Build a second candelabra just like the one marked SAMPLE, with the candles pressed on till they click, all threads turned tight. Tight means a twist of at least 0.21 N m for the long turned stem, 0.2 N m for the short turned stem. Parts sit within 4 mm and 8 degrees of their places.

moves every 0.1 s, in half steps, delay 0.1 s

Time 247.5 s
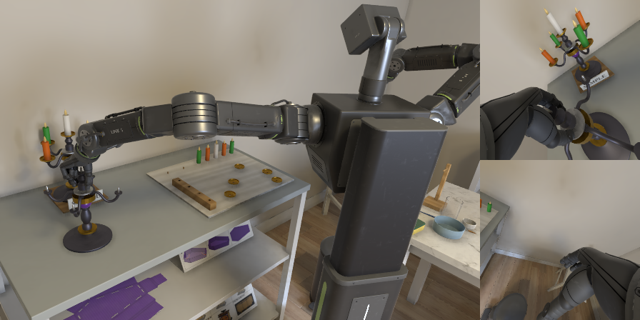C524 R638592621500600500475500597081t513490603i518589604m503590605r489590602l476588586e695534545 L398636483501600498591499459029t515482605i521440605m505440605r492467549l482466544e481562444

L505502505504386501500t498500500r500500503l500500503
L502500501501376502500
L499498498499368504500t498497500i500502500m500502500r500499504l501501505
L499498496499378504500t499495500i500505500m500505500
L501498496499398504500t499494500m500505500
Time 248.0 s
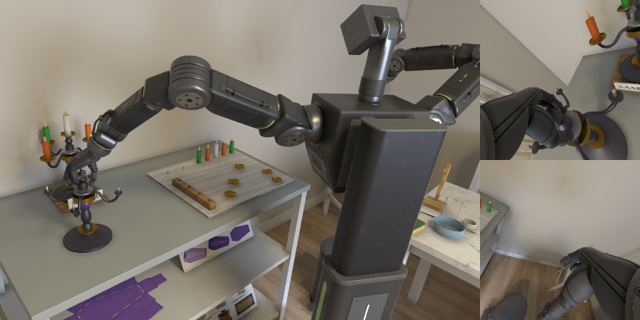C524 R638592621500600500475500597081t513490603i518589604m503590605r489590602l476588586e695534545 L399636484501600500594499535028t513481605i520440605m505440605r492467553l482467548e476552458

L505498497499432502500t500497500i500505500m500505500r500500501
L505498497t501500500i500505500m500499500
L502498499500502500500t502495499i500501500m500502499
L502498499500538500500t502487497i499504499m500505498r500500499l500500498
L502498499500578500500t502484496i498506498m499507498r500500497
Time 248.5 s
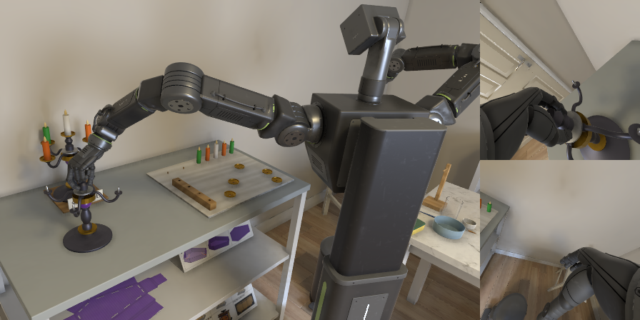C524 R638592621500600500475500597081t513490603i518589604m503590605r489590602l476588586e695534544 L399636484500600500570500572022t512479605i521445606m506444605r492466555l482467550e472556463

L502498499500608500500
L502498499500624500500t502484496i499507498m500507498l501500498
L503498497501626498500t502483495i499508498r500500498
L503498497502620501500t501481494i499509497m500508497r500500498l501500498
L501498496501612502500t501480493i499511496m500510496r500500498l500500498
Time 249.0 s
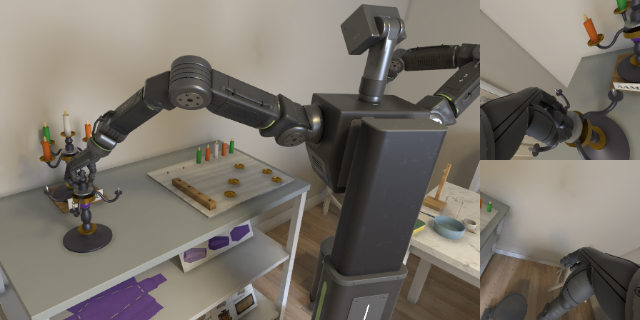C524 R638592621500600500475500597081t513490603i518589604m503590605r489590602l476588586e695534545 L399636484501600500599499515019t513477605i520445606m505445605r492467552l483467547e477551456

L499498496501606502500r500500498l500500498
L499498496501610502500r500500498l500500498
L501498498502622501500t500480493i498510497m499509497r500499498
L502498501502634501500
L502500501502642499500
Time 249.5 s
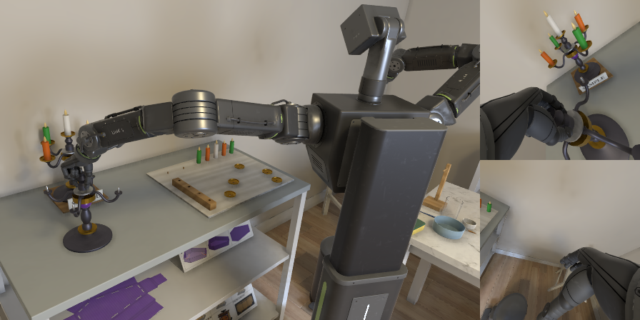C524 R638592621500600500475500597081t513490603i518589604m503590605r489590602l476588586e695534545 L399636484501600499583499444018t514476605i520445605m505446605r492467549l483467545e481568442

L501498502504636501500t499490497i499506498m500504498
L503498503504616501500t500501500i500501500m501500500r500501500
L504496501504586501500t500502500i501500500m501499500
L504496501t500502500i500499500m501498500
Lt500502500i500498500m500498500
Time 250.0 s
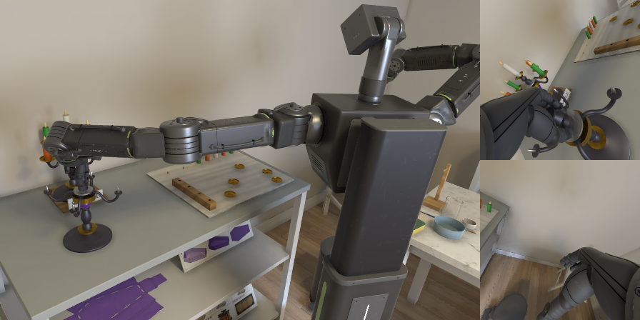C524 R638592621500600500475500597081t513490603i518589604m503590605r489590602l476588586e695534545 L398636484500600500515500401021t514478605i520443605m505445605r492467549l483467544e472584453

Lt500502500i500497500m500497500
Lt500503500i500497500m500497500
Li500499500
Lt499502500m500498500r500500503l500500501
L502500499498490499500l500500503
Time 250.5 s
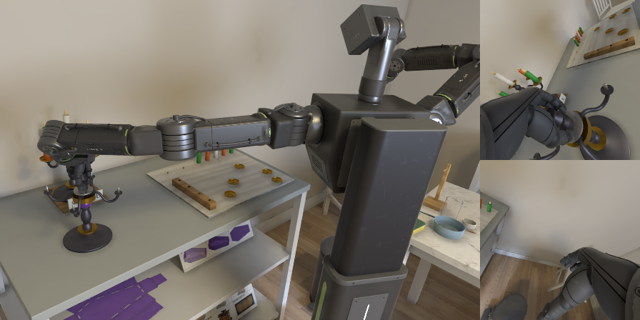C524 R638592621500600500475500597081t513490603i518589604m503590605r489590602l476588586e695534545 L399636484500600500505500400028t514481605i520440605m505441605r492467549l483467544e470584457

L502500499498468499500t499500500r499499504l500500503
L503498497498436499500t499500500r499499503l500500503
L503496497500402500500r499499503
L505494497501378502500r500500502
L505494497501364502500r500500502l500500502e552400439
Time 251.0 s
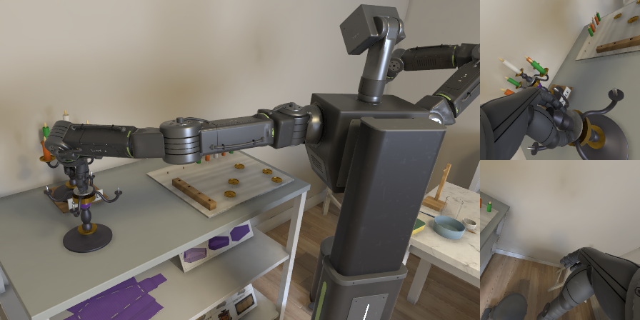C524 R638592621500600500475500597081t513490603i518589604m503590605r489590602l476588586e695534545 L398637484501600498531498405029t513482605i520440605m505440605r491466554l482467548e475583448

L504492501503366505500
L503492503503374505500
L504494507505384505500i499500500
L506498508505390503500
L506502508505392503500
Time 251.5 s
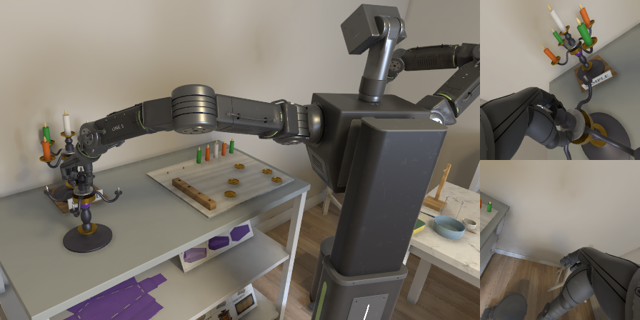C524 R638592621500600500475500597081t513490603i518589604m503590605r489590602l476588586e695534545 L398636483501600498593499463030t513482605i520440605m505440605r492466556l482467550e480559446

L505502505503388503500
L502500501501376502500e471492569
L499498498501370502500t500496500i500504500m500504500
L501498496499382502500t500495500i500505500m500505500
L503498497499404502500t500495500i500506500m500505500
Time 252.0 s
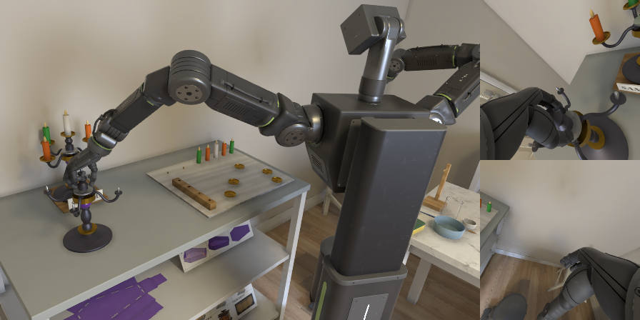C524 R638592621500600500475500597081t513490603i518589604m503590605r489590602l476588586e695534545 L399636484501600500592499538028t513481605i519441606m505441605r492466556l482467550e475549462

L505498497499438502500t500495500i500506500m500505500
L503498497500472500500t500498499i500501499m500501499
L505498497500512500500t501491498i500504499m500505498r500500499l500500499
L502498499500546500500t502484495i499507497m499508496r500500497l501500498
L502498499500584500500t502480494i499510497m499510496
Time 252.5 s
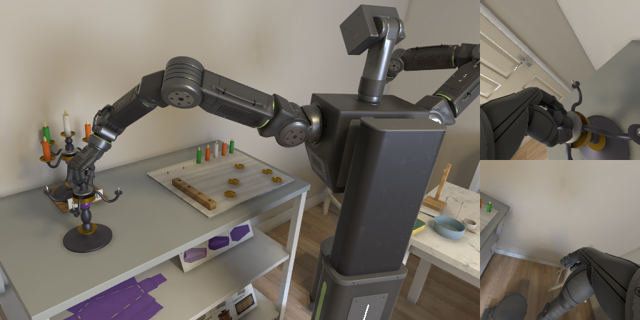C524 R638592621500600500475500597081t513490603i518589604m503590605r489590602l476588586e695534544 L399636484500600500570500571021t513478605i520445605m506444605r492466555l482467550e472553466

L502498499500612500500l501500498
L503496497500626500500r500500498l501500498
L505496497500628500500r500500498
L503496497502620501500t500481494r500500498l500500498
L501496496501612502500i498509497m500509497r500500498l500500498
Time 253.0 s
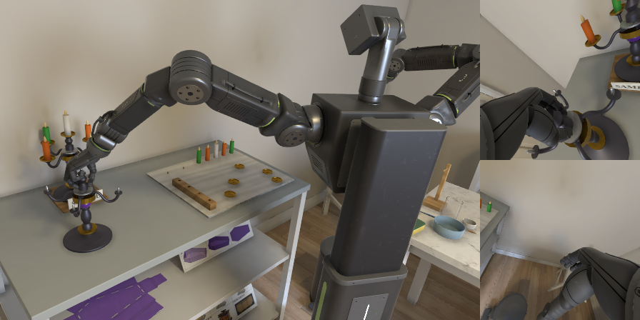C524 R638592621500600500475500597081t513490603i518589604m503590605r489590602l476588586e695534544 L399636484501600500598499520018t514477604i520446605m505445605r492466552l483467547e477549459

L499496496501606502500
L501498496501612502500t499482494r500500498l500499498
L501498498502624501500
L502498501504636499500t496482494i498510497r500499498
L502500501504642499500t496484494i498510497m500508497
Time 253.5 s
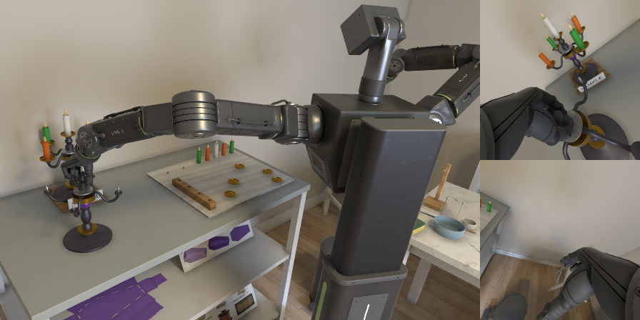C524 R638592621500600500475500597081t513490603i518589604m503590605r489590602l476588586e695534544 L399636484501600498581498441018t516476604i520445605m505446605r492466549l482466544e481568442

L502498501504632499500t498493498i499504499m500504499r500499500
L502498501504612501500t500501500i501500500m500501500r500501501
L502496501504562501500t500501500i500499500m500499500
L502496499502508501500t500502500i500499500m500498500
L503496497500448500500t499502500i500498500m500498500
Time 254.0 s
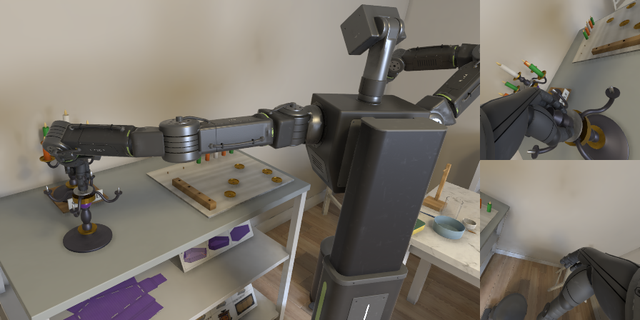C524 R638592621500600500475500597081t513490603i518589604m503590605r489590602l476588586e695534545 L399637484500600499514499401021t517478604i521444605m505445605r492466549l482466544e472584453

L505496497500402500500t499503500i500496500m500496500
L504494499502376501500
L504492499501364502500e546388452
L504492501503368503500e525356500
L505494505503378505500r500500501l500500501e503340551
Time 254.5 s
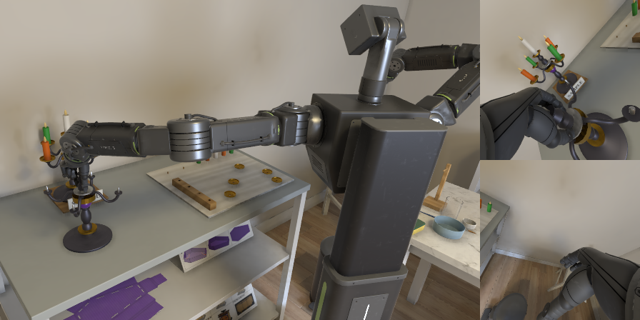C524 R638592620500600500475500597081t513490603i518589604m503590605r489590602l476588586e695534545 L398637483501600498565498424029t516481604i520440605m505440605r492467549l482466544e479576442

L506496508505390505500t499500500i500501500
L506498510505394503500r500500502l500501502
L506502508504396501500t498500500r500500503l501502502
L503502505504390501500t498500500r500500503l501502502
L500500500501378502500t498500500r500499503l500500501
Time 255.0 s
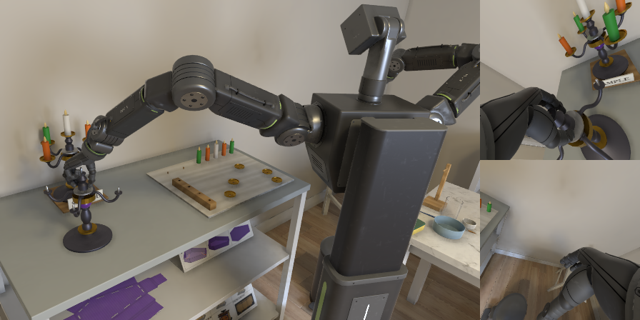C524 R638592621500600500475500597081t513490603i518589604m503590605r489590602l476588586e695534545 L399636484500600499599499485029t515481604i520440605m505440605r492467551l482467545e478549456

L501498498501372504500t498497500i499504500m501503500r500499503l500499504
L501498496499382504500t499495500i499505500m501505500
L503498497499404502500i500505500
L505498497500440500500t500501500i500505500
L505498497500474500500t501494499i500502499m499502499
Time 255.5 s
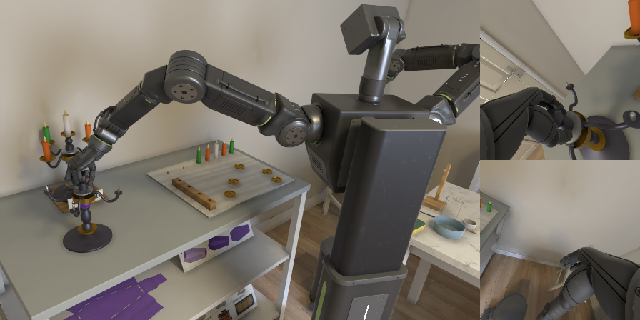C524 R638592621500600500475500597081t513490603i518589604m503590605r489590602l476588586e695534544 L399636484500600500581500559023t512479605i520444606m506443606r492466555l482467550e473551467

L505498497500512500500t502487496i499505498m499505497r500500498l500500498
L502498499500546500500t503480494i498508497m499509496
L502498499500584500500i498509497m500508497r500500497
L501496498500612500500i499510497l501500498
L503498497500624500500t501482494r499500498
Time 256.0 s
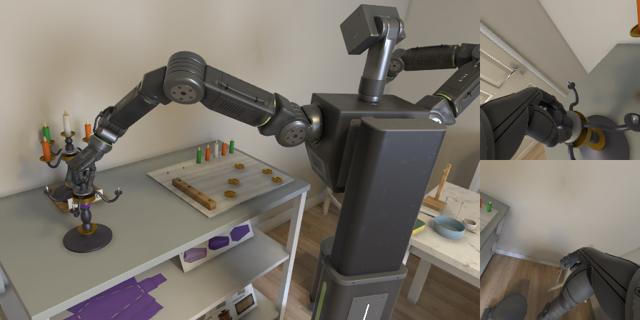C524 R638592621500600500475500597081t513490603i518589604m503590605r489590602l476588586e695534544 L399636484500600500582500558019t513477604i519445605m505445604r492466553l482467548e473550466

L503498497500624500500t501481494r499500498l501500498
L503496497500616500500r500500498l500500498
L501496496501608502500
L501496496501602502500t501482494r500500498l500500498
L501498496501606502500
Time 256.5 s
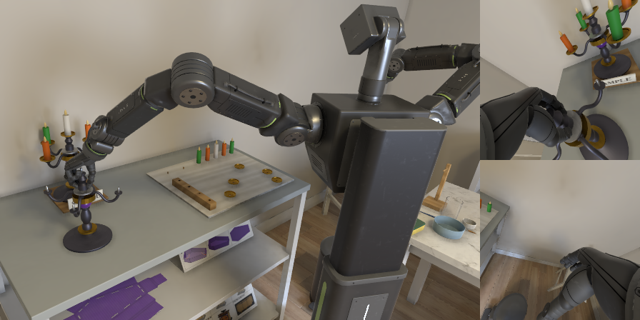C524 R638592621500600500475500597081t513490603i518589604m503590605r489590602l476588586e695534545 L399636484501600500598499482019t513477604i521445605m505445605r492466550l482467546e478551454

L502498499502618501500
L502498501502632499500t499482494r500499498l500499499
L501500502502642499500
L503498503504636499500t499491498i499506499m500503499r500500499
L503498503504616499500t500501500i500501500m500501500r500501501l500501501
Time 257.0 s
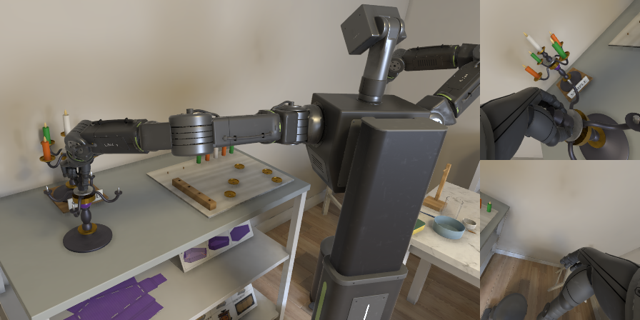C524 R638592621500600500475500597081t513490603i518589604m503590605r489590602l476588586e695534545 L399637484501600498557498418019t515476604i521444605m505445604r492465548l482466544e479578443

L504496501504586499500i500499500m500499500
L504496501t500502500i500499500m500499500
L504494499500524500500t500502500i500498500m500498500
L506494500t500503500i500498500m500497500
hold
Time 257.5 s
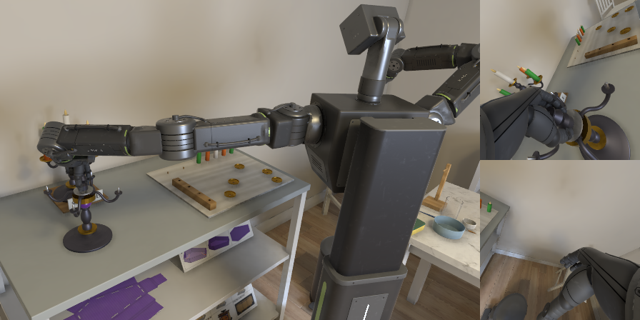C524 R637592621500600500475500597081t513490603i518589604m503590605r489590602l476588586e695534545 L398637484500600500506500400024t515479604i521442606m505444605r492466549l482467545e470584457

hold
Lt499501500m500499500r500500502l501500501
L502500499500488500500i499500500r500499504l501500503
L502498499500468500500t498501500m500499500
L503498497500436500500r500501503
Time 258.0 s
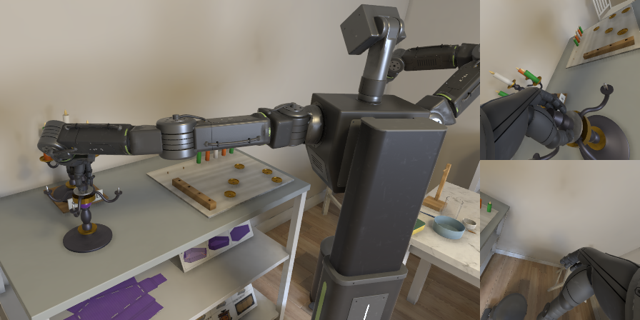C524 R638592621500600500475500597081t513490603i518589604m503590605r489590602l476588586e695534545 L399636484500600500505500400028t514481604i521440606m505441605r492466550l482467546e470584457

L503496497500402500500r500501503l500500501
L503494497499378502500r500500502l500500501e561434413
L504494499501364502500l500500502
L504492501503366505500r500500501
L505492503505378505500
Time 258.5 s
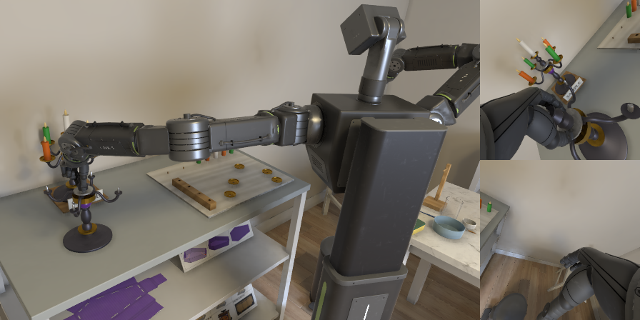C524 R638592620500600500475500597081t513490603i518589604m503590605r489590602l476588586e695534545 L399637483502600498563497422029t513481604i520440606m505440605r492466554l482467549e479576442

L504494507505390505500l500500501e488344592
L504498507505398503500
L506502508504398501500
L507504506504394501500
L503502503502384501500
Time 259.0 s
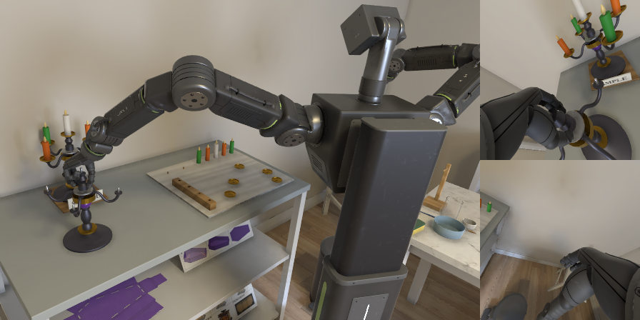C524 R638592621500600500475500597081t513490603i518589604m503590605r489590602l476588586e695534545 L399636484500600500599500488029t513482604i520440606m505440605r492467555l482467550e478549457

L501500498501372502500t500499501i500503500m500501501
L501498496499378502500t500496501i500506500m500504501
L503498497499396502500t500495500i500506500
L503498497499428502500t500493500i500506500m500506500
Lt500498500i500501500m500506500
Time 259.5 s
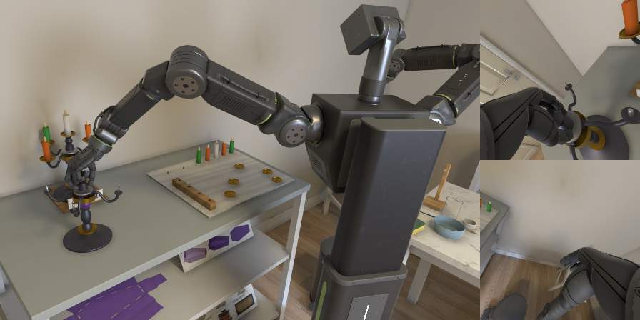C524 R638592621500600500475500597081t513490603i518589604m503590605r489590602l476588586e695534544 L399636484500600501583499555024t513480605i520444606m505442606r492467555l482467550e473548470

L505498497500500500500t501493498i499504499m500504498
L505498497500536500500t502485495i498507497m500507496r500500498l500500498e510482494
L502498499500574500500t502479492i498511496m499510495l501500498
L502498499500606500500t501480493r500500497
L502496499500620500500m500508497l501500498
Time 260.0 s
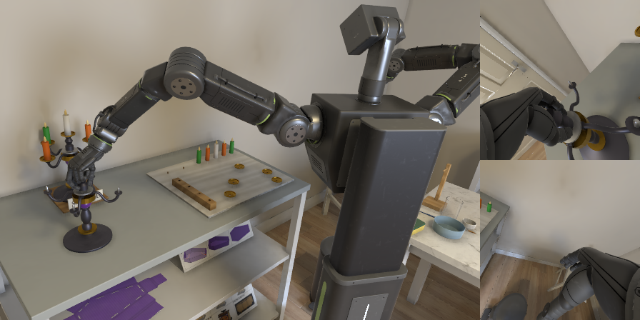C524 R638592621500600500475500597081t513490603i518589604m503590605r489590602l476588586e695534544 L399636484500600500579500561019t514477604i520446605m505445605r492467554l482467549e473548470

L505496497500618500500r500500498
L503496497500612500500t500481494r500500498l500500498
L502496494499604502500
L502496494501600502500r500500498l500500498
L501496496501600502500
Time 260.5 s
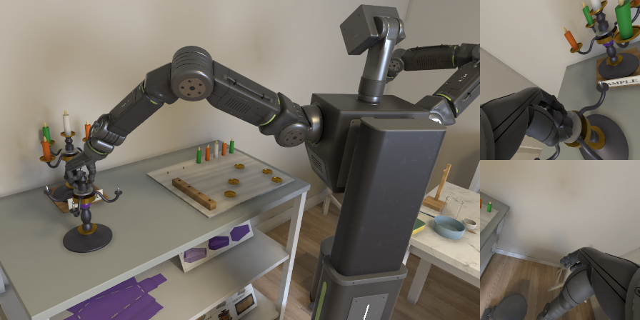C524 R638592621500600500475500597081t513490603i518589604m503590605r489590602l476588586e695534544 L399636484501600500599499490018t514476604i520446605m505445605r492467551l483467546e478548459

L501498496502612501500t498481494i498510497r499500498l500499498
L502498499502626499500
L502500501502638499500
L502500501504642499500t497485495i498509497m499507497r500499499
L502498501504628499500t499495499i499504499m500503499r500499500
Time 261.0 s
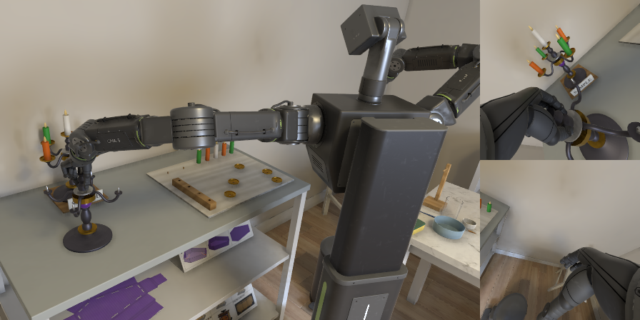C524 R638592621500600500475500597081t513490603i518589604m503590605r489590602l476588586e695534544 L399637484501600498566498425018t516475604i521445606m506445605r492467549l482466544e480575442

L502498501504604501500t500501500i501500500m501500500r500500501
L502496501504550501500t500502500i500499500m501499500
L502498499502496501500t500502500i500499500m500499500
L503496497500438500500t499502500i500498500m500498500
L505496497500396500500t499504500i500496500m500496500
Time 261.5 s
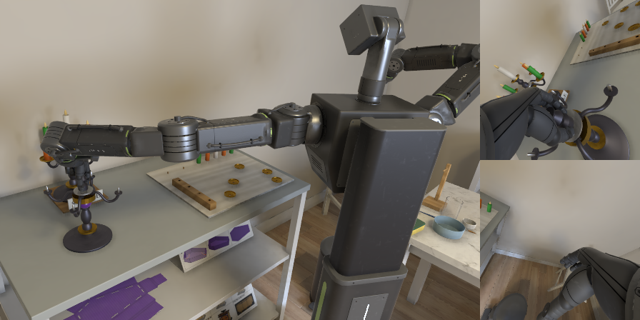C524 R637592621500600500475500597081t513490603i518589604m503590605r489590602l476588586e695534545 L399637484500600500515500401023t517478605i521444606m506443605r492467549l482466544e472584453

L504494499499372502500e558418424
L504492501501364502500t500502500i499497500
L503492503503372505500i500499500
L505492505505384505500t499500500r500500501l500500501e498344562
L504494507505396505500t498500500i500501500r500500503l500500503e483350607
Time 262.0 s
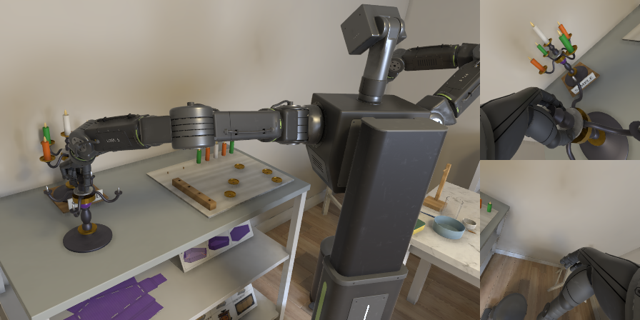C524 R638592620500600500475500597081t513490603i518589604m503590605r489590602l476588586e695534545 L398637483501600498580497441030t516482605i521439606m506440605r492467549l482466544e480568442

L506498508505400503500l500501502
L506502508504400501500t498500500
L505504503504396501500i499500500r500500502l501501502e476448612
L502502501502384501500
L501500498501374502500t499497500i500504500m499503500r500499503l500500504
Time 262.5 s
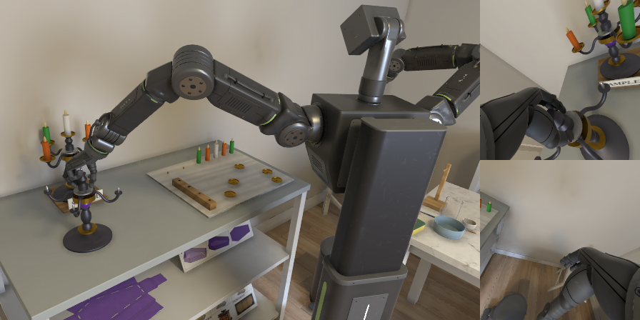C524 R638592621500600500475500597081t513490603i518589604m503590605r489590602l476588586e695534544 L399636484501600500600499506030t513482605i520440606m506440605r492467552l482467547e477545463

L501498496499382502500t499495500i500506500m499505500
L503498497499402502500t500495500i500507500
L505500497500436500500t500495500i500507500m500505500
L504500499500470500500t501496499i500503499m500501499
L504498499500508500500t502489497i499506498m500504498r500500498l500500498
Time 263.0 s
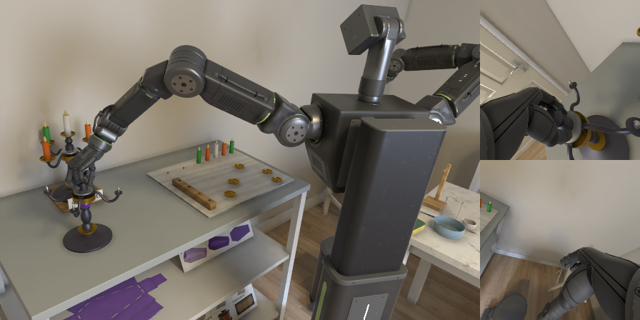C524 R638592621500600500475500597081t513490603i518589604m503590605r489590602l476588586e695534544 L399636484500600500572500569022t512479605i520445606m505444605r492466555l482467550e472549473

L502498499500542500500t503482494i498509496m500507497l501500498
L502498499500580500500t503481494i498510497m500508497r500500497
L502496499500610500500t503481494i498512496m500509497l501500498e526468464
L502496499500618500500t502484495i498510497m500506498r500500498
L502496499502612501500t502482494i498511497m500507498r500500498l500500498
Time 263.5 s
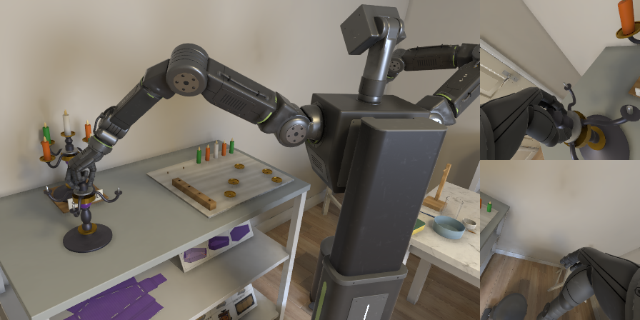C524 R638592621500600500475500597081t513490603i518589604m503590605r489590602l476588586e695534544 L399637484500600500585500553019t512477604i520445605m505445605r492466553l483467548e474546470

L503496497502600501500t502481493r500500498l500500498
L501496496501594502500t502481494m500508497r500500498
L501496496499594502500i498512496r500500498l500499498
L501496498499596502500
L502498499500606500500
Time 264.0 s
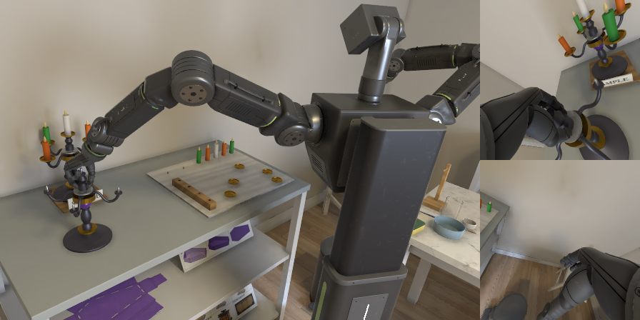C524 R638592621500600500475500597081t513490603i518589604m503590605r489590602l476588586e695534545 L399636484501600500598499479019t513477604i520445606m505446605r492466550l482467545e478550454

L502498501500620500500m500506497r500499498l500499499
L504498501502634501500
L504500501502644501500t498483495i499511497m500505498
L504498501504634499500t499492498i499505499m500503499r500500501
L504498501502612499500t500501500i499500500m500501500r500501501l500501501
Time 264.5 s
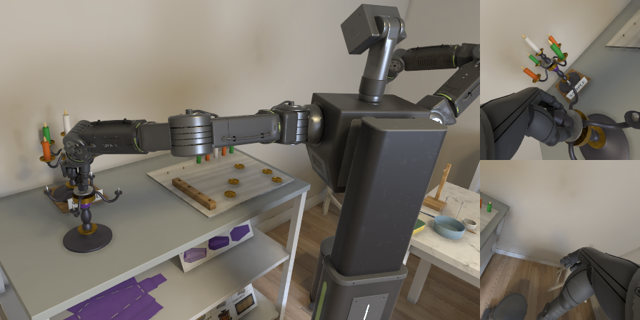C524 R638592621500600500475500597081t513490603i518589604m503590605r489590602l476588586e695534545 L399637484501600499554499416019t515476604i520444606m505446605r492465548l482465544e478578443

L504496501502578501500t501502500i499499500m500499500
Lt501502500i500499500
L504496499500520500500t500502500i500498500m500498500
L507496498t500503500i500496500m500496500
Lt500503500m500496500
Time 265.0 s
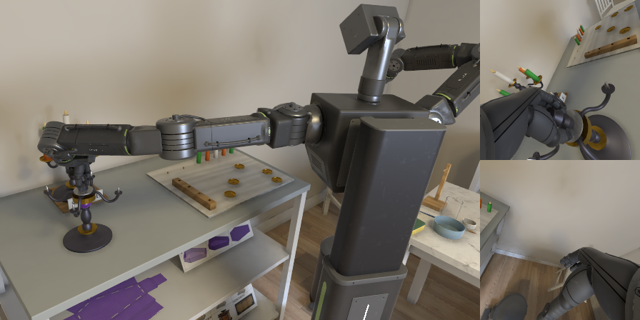C524 R637592621500600500475500597081t513490603i518589604m503590605r489590602l476588586e695534545 L398637484500600500505500400024t515479605i520442606m505444605r492466549l482466545e470584457

Lr500500501
Lt499501500r500500502l501500503
L501498498500484500500t498500500i500500499r500499504
L501498498500462500500i500501499r500500504l500500502
L503498497500428500500r500500503l500500501
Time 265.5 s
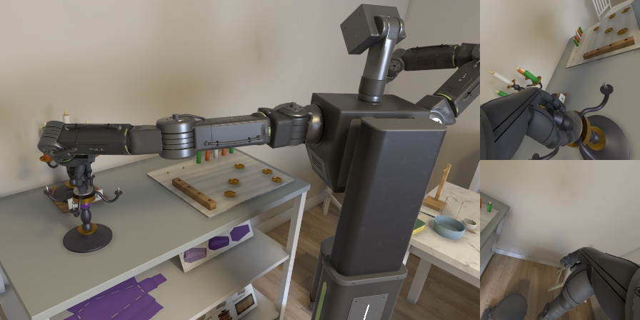C524 R638592621500600500475500597081t513490603i518589604m503590605r489590602l476588586e695534545 L399637484500600500505500400030t515482605i520439606m505440605r492466550l482467546e470584457

Re498500499 L503496495500396500500r500501502l500500501e562454403
L505494497499374502500t499500500r500500502
L504492499501364502500l500500501
L506492502503370505500l500500501
L505494503503382505500l500500501
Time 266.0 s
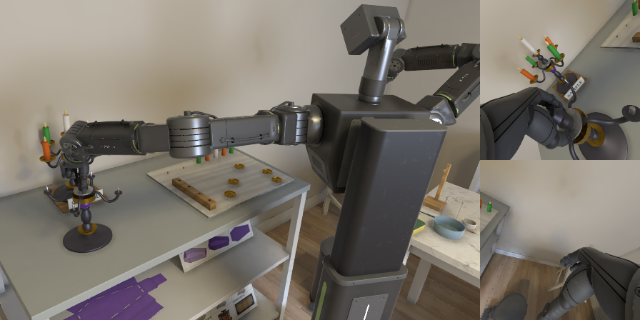C524 R638592620500600500475500597081t513490603i518589604m503590605r489590602l476588586e695534544 L399637483502600498565497424030t513482605i520440605m505440605r492466555l482467548e479574442

L505496505503394505500l500501501e486358591
L504498507503400503500
L504502507504398501500l500500501
L505502505504394501500
L502502501503382503500
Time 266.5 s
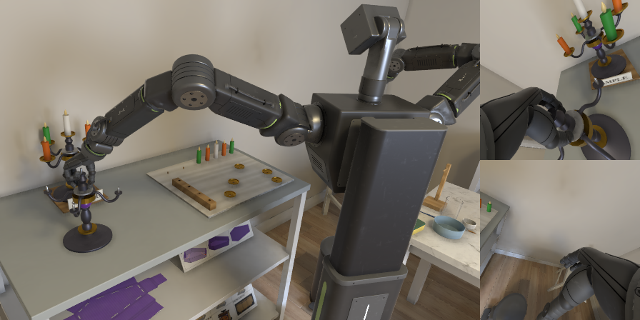C524 R638592621500600500475500597081t513490603i518589604m503590605r489590602l476588586e695534544 L399636484501600499599499489030t513482605i520440605m505440605r492466555l482467550e478549457

L501498498501372504500t500498500i500501500m500501500
L501498496499380504500t500495500i500504500m500504500
L503498497499398502500t500495500
L504498499500432500500t500495500i500504500m500504500
L504498499500466500500t500500499i500504500m500504500
